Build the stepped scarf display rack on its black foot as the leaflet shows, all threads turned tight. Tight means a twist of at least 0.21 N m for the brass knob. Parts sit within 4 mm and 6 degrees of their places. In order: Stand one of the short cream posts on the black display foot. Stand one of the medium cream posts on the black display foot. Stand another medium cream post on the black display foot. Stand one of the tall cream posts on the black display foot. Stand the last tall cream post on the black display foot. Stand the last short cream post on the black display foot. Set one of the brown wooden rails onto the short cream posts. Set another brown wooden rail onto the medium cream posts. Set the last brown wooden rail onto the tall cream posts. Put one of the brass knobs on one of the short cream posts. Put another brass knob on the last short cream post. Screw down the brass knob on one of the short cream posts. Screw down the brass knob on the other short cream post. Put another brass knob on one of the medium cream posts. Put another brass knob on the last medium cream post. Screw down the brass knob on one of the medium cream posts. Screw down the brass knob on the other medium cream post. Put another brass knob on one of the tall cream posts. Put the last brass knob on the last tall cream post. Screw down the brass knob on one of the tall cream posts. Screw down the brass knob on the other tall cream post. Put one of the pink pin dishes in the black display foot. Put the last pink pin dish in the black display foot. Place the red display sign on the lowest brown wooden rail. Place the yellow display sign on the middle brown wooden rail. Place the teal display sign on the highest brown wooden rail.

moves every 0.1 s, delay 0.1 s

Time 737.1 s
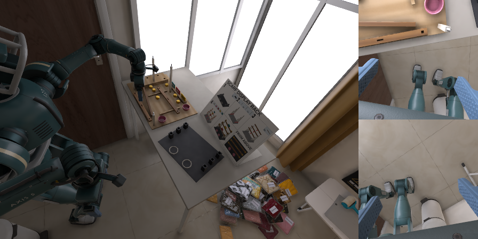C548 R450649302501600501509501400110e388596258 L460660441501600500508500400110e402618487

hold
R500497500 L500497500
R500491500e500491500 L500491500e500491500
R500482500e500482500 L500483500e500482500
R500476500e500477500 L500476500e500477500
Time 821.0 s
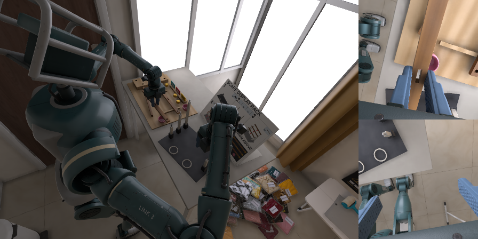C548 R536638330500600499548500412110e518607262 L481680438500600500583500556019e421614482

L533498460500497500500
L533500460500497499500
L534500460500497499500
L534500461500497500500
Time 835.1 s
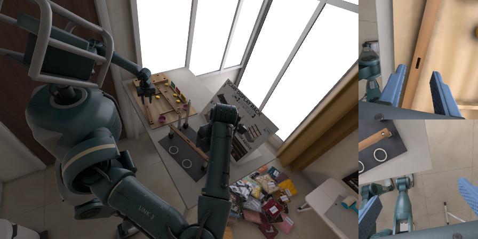C548 R536638330500600500548500412110e518607262 L463704467501600499595499532036e394623484

L500523500
L500513500
hold
hold
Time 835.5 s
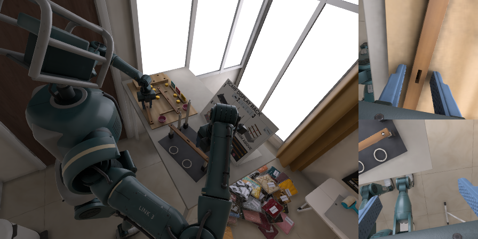C548 R536638330500600500548500412110e518607262 L463713467501600499595500532036e397626484

L499500500500501500464
hold
L500500500
hold
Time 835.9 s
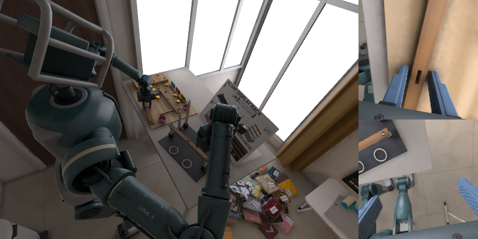C548 R536638330500600500548500412110e518607262 L463714467501600499595500531026e397626484

hold
hold
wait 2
L504486496500499500500e502492501
L510471491500498500500
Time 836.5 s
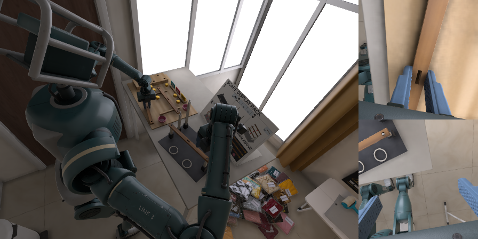C548 R536638330500600500548500412110e518607262 L463714467501600499595500531019e397626484

L518463483501497501500
L524463476500496501500
L529463473500496500500
L531463471500495500500
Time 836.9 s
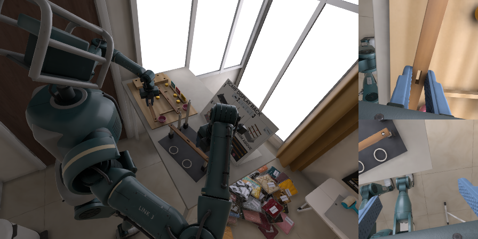C548 R536638330500600500548500412110e518608262 L470699460500600500594500535019e403622484

L531465469500495500500
L531466469500495500500
L532466469500495500500e540483489
L533468468500495500500
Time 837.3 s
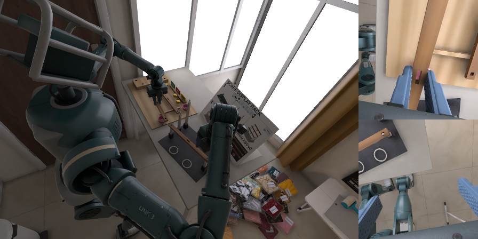C548 R536638330500600499548500412110e518608262 L484684447500600500591500542019e418617482

L534470467500495500500
L534471467500495500500
L536473466500494500500
L536479464500494499500
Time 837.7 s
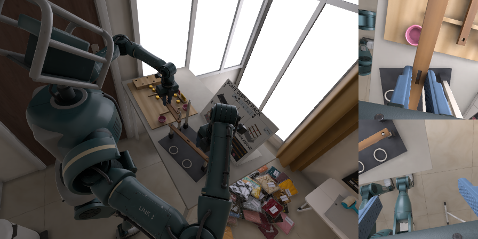C548 R536638330500600499548500412110e518608262 L498670433499600500587501549019e437610475

L538487463500494499500
L539494462500494499500
L540498461500494500500
L540500461500494500500
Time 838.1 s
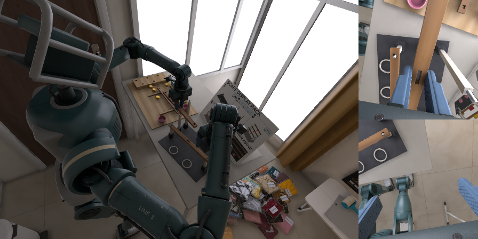C548 R536638330500600499548500412110e518608262 L515664417499600500582501557019e454608462

L540501460500494499500
L539502462500494498500
L533505468500495499500
L525507476500496499500
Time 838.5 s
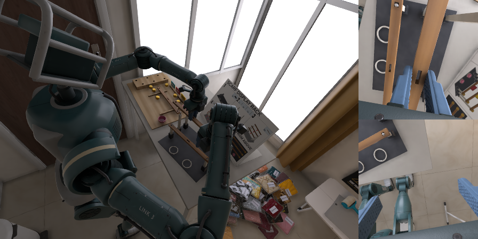C548 R536638330500600499548500412110e518608262 L532664400499600499577501564019e469609441

L514506488
hold
L501500501
hold
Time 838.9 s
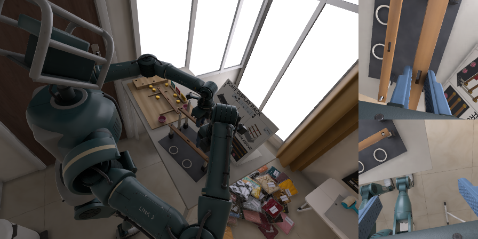C548 R536638330500600499548500412110e518608262 L538666393500600499574501567019e474611431

L500500500
L500501500
L499505499499500500500
L498510498
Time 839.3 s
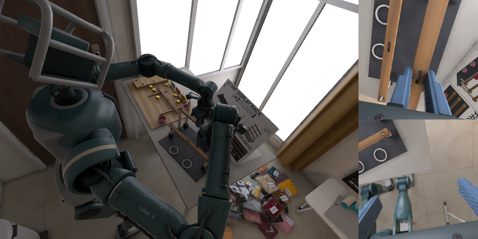C548 R536638330500600500548500412110e518608262 L539666393500600499574501567019e474611431

L498510499
L498507501500501500500
L499505501
L500505500
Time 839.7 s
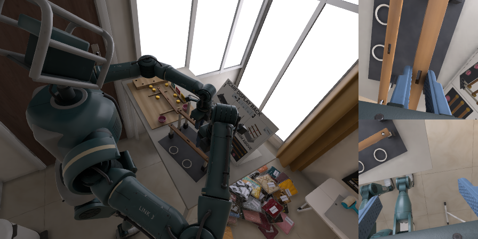C548 R536638330500600500548500412110e518608262 L538670393500600498575501566019e474613432

L500507500
L500508500
L500506500
hold
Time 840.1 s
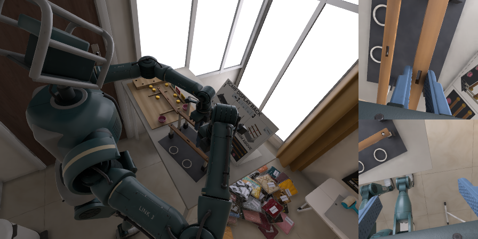C548 R536638330500600500548500412110e518608262 L538673393500600498575501566019e474614433

hold
hold
L500504500
L500508500500500500517
L500506500
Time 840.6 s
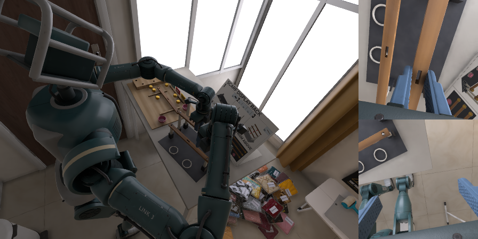C548 R536638330500600500548500412110e518608262 L538674393500600498575501566019e474615432

L500502500
hold
L500498500
L499485503
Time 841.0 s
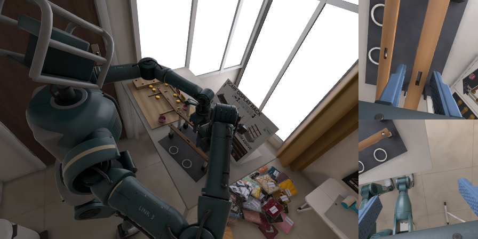C548 R536638330500600500548500412110e518608262 L538676393500600498575501566036e474616432

L496472508
L491467521500501500500e489477521
L486468533500502500500e483477531
L483469541500502500500e479482536
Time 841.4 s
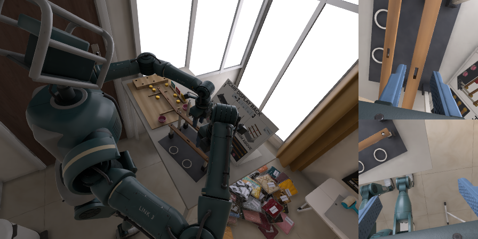C548 R536638330500600500548500412110e518607262 L536666397500600499575501566036e472610437

L481471544500502500500
L480474545500502500500
L480478546500502501500
L480493547500503501500
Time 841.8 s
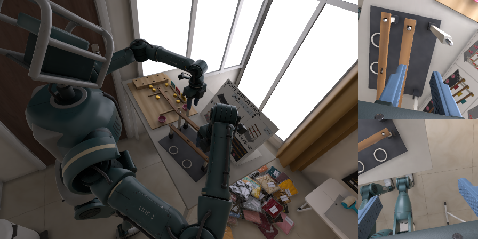C548 R536638330500600500548500412110e518607262 L528653416501600499578500563036e461603453

L480508547500503500500
L480522546500502501500
L481530543500502501500
L482534541500503500500
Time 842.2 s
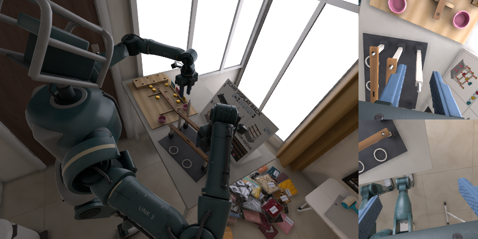C548 R536638330500600500548500412110e518607262 L519655436501600498580500560036e449605466

L483534541500503500500
L482534542500502500500
L482534541500502500500
L482533541501502500500
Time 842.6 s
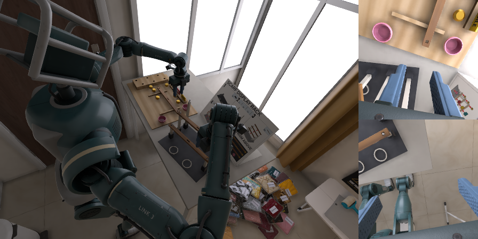C548 R536638330500600500548500412110e518607262 L511670454501600498582500557036e438613474

L482533541501502500500
L482533541500502500500
L482534541500503500500
L482533541e486510505
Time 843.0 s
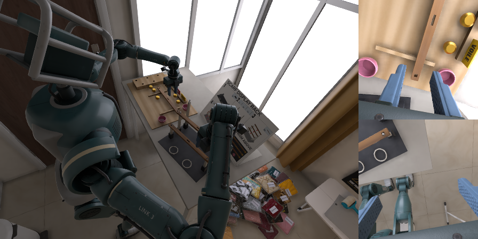C548 R536638330500600500548500412110e518607262 L503684472501600499584500554036e429619479

L483532540501502500500
L486525532
L490518522500501499500
L496508511500501499500
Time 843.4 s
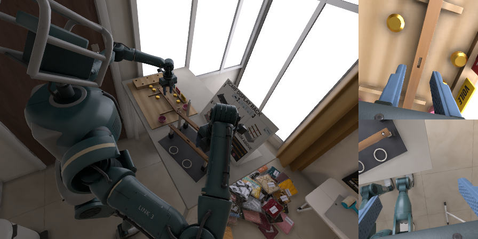C548 R536638330500600499548500412110e518607262 L496698488501600499586500552036e423624481

hold
hold
hold
hold
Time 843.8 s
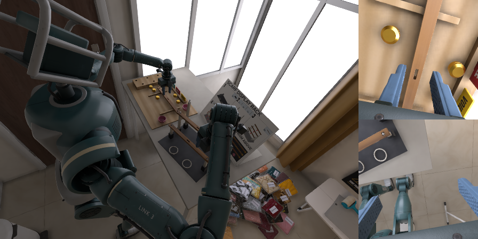C548 R536638330500600500548500412110e518607262 L495700491501600499586499551036e422625481

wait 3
Re500504500 L500511500500500501500
L500523500
L500527500
L500521500
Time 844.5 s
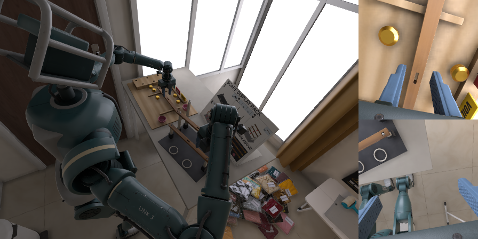C548 R536638330500600500548500412110e518608262 L495705491500600499586500551036e424628480

L499513500
L500504500
hold
L500500500500500500464
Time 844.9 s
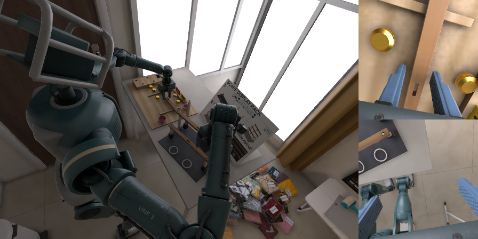C548 R536638330500600500548500412110e518607262 L495711491501600499586500551036e425631480

L500500500
hold
hold
hold
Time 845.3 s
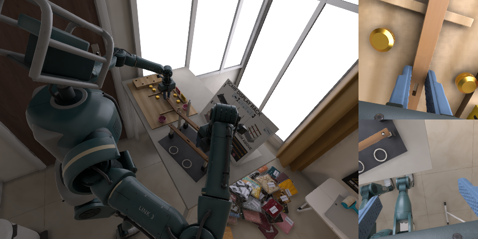C548 R536638330500600500548500412110e518607262 L495711491500600499586500551020e425631480

hold
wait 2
L502484497
L504468494
L507457489500499500500
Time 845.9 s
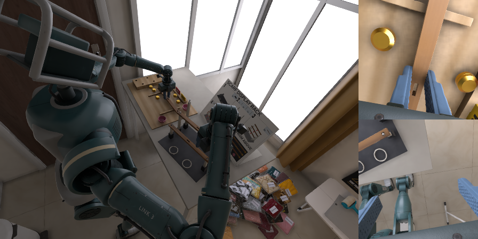C548 R536638330500600499548500412110e518608262 L495708490500600499586500551019e424630480

L510454484
L512451480500499500500
L513451479500498500500
L513451479
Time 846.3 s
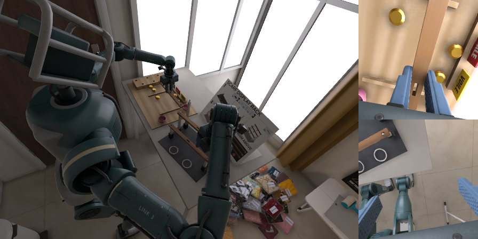C548 R536638330500600499548500412110e518607262 L499688484501600499585500552019e424622481

L513450479500499501500
L513450478500499501500e514476493
L514452477500498500500
L517459473500498500500
